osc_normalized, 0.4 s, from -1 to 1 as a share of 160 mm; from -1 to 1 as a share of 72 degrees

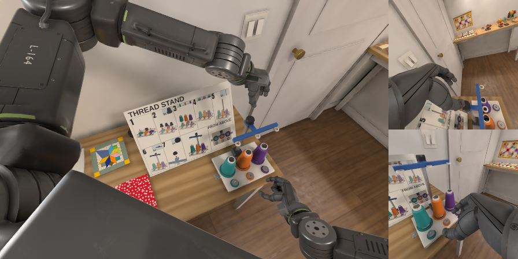R 365 -119 158, 18 63 -76, 96 -27 0, 24, tips 12 13 104, 12 64 105, 5 36 63, -8 34 55, -18 33 50. L 521 -3 368, -4 -34 -94, -96 28 -6, 42, tips 12 -12 104, 20 -66 106, 5 -67 105, -8 -33 55, -18 -32 50. Base. Head 23 56. Camera 120 27 741, 51 22 -83, 39 -92 0

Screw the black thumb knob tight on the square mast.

[0.000, 0.000, 0.000, 0.000, 0.000, 0.000, 0.39, 0.000, 0.000, 0.000, 0.000, 0.000, 0.000, 0.000, 0.000, 0.000, 0.000, 0.000, 0.000, 0.000, 0.000, 0.000, -0.017, -0.004, 0.033, -0.127, 0.029, 0.176, -0.06, 0.000, 0.000, 0.000, 0.000, 0.000, 0.000, 0.000, 0.000, 0.000, 0.000, 0.000, 0.000, 0.000, 0.000, 0.000, 0.000, 0.000, 0.000, 0.000, 0.000]
